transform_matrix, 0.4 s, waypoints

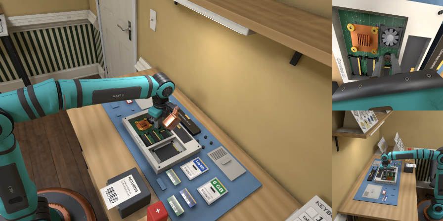R 655 -198 47, 0 0 -100, 100 8 0, 19. Base. Camera 134 -617 743, 60 44 -67, 65 -75 8
matrix: -0.076 0.997 0.002 0.655 0.997 0.076 -0.001 -0.198 -0.002 0.002 -1.000 0.047; gripper: 0.019
base: 0.000 0.000 0.000

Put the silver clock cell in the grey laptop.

matrix: -0.076 0.997 0.002 0.655 0.997 0.076 -0.001 -0.197 -0.002 0.001 -1.000 0.048; gripper: 0.034
